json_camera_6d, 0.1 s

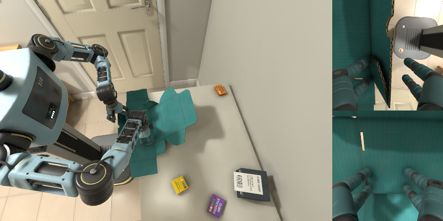R -109 139 891, 6 47 88, -18 -86 48, 58, tips 19 -37 131, 19 38 131, -19 38 131, -19 -37 131. L -266 39 940, 7 55 83, -98 18 -4, 60, tips 18 37 131, 19 -39 131, -19 -37 131, -19 37 131. Base. Camera 1659, -6 -48 -88
{"right": {"position": [-0.109, 0.139, 0.891], "rotation": [-0.981, 0.189, -0.038, -0.184, -0.860, 0.476], "gripper": 0.058, "thumb": [0.019, -0.037, 0.131], "index": [0.019, 0.038, 0.131], "middle": [-0.019, 0.038, 0.131], "ring": [-0.019, -0.037, 0.131]}, "left": {"position": [-0.266, 0.039, 0.940], "rotation": [0.167, 0.817, -0.553, -0.984, 0.176, -0.037], "gripper": 0.060, "thumb": [0.018, 0.037, 0.131], "index": [0.019, -0.039, 0.131], "middle": [-0.019, -0.037, 0.131], "ring": [-0.019, 0.037, 0.131]}, "base": [0.000, 0.000, 0.000]}

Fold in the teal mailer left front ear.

{"right": {"position": [-0.109, 0.144, 0.899], "rotation": [-0.980, 0.193, -0.047, -0.192, -0.857, 0.478], "gripper": 0.065, "thumb": [0.019, -0.038, 0.131], "index": [0.019, 0.042, 0.132], "middle": [-0.019, 0.038, 0.131], "ring": [-0.019, -0.037, 0.131]}, "left": {"position": [-0.262, 0.020, 0.905], "rotation": [0.165, 0.823, -0.544, -0.981, 0.192, -0.007], "gripper": 0.059, "thumb": [0.018, 0.037, 0.131], "index": [0.019, -0.038, 0.131], "middle": [-0.019, -0.037, 0.131], "ring": [-0.019, 0.038, 0.131]}, "base": [0.000, 0.000, 0.000]}
